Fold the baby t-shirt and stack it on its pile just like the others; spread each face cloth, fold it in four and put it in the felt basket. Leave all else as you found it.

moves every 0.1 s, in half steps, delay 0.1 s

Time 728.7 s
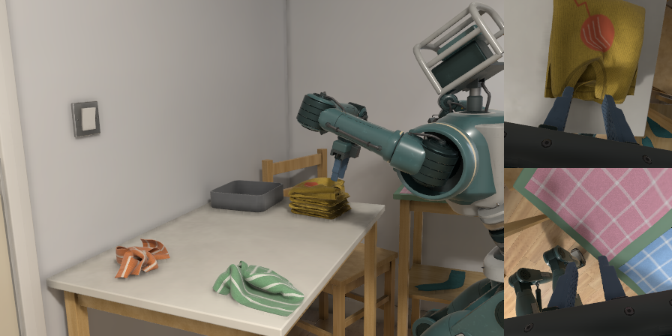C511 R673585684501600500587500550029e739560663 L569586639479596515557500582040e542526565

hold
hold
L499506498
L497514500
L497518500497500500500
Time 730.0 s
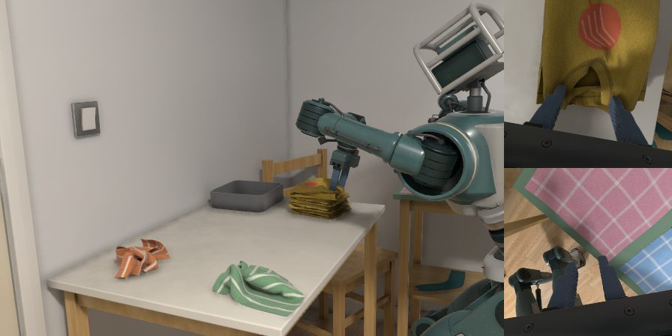C511 R673585684501600500587500550029e739560663 L568595639479597514556500583063e541530567

L501512502500500500507
L503512500e501498502
L503512500500500500505
L502508499
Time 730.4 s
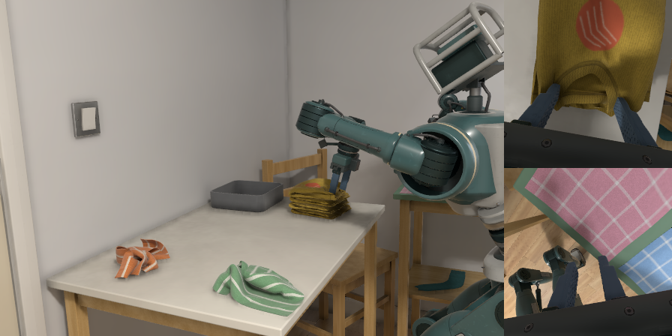C511 R673585684501600500587500550029e739560663 L569597639479597514556500583078e541531568

L502506499500500500504
L502506499
L502506499
hold
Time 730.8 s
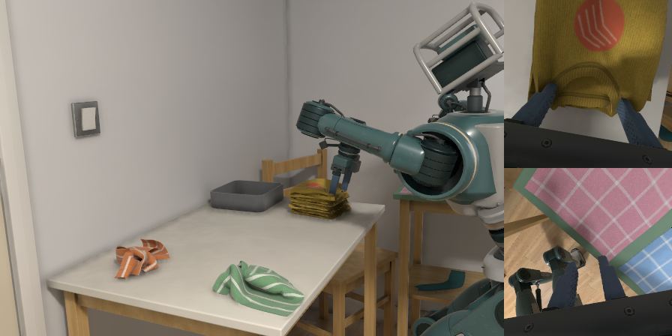C511 R673585684501600500587500550029e739560663 L569598639479597514556501583083e541531568

L502500499
L503494497
L503486497
L502478499
L502470499
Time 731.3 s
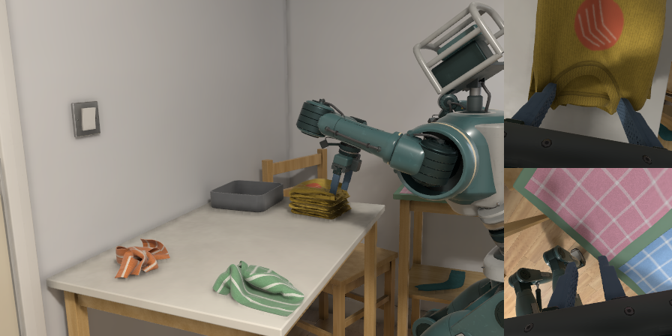C511 R673585684501600500587500550029e739560663 L570597639479597514556501583083e542530568

L502464499
L503462497
L503460497
L502460499
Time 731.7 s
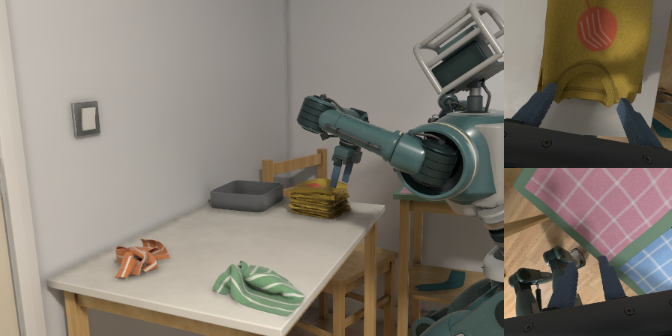C511 R673585684501600500587500550029e739560663 L570590638479597514556500583083e542527567

L502474499
L500490500
hold
hold
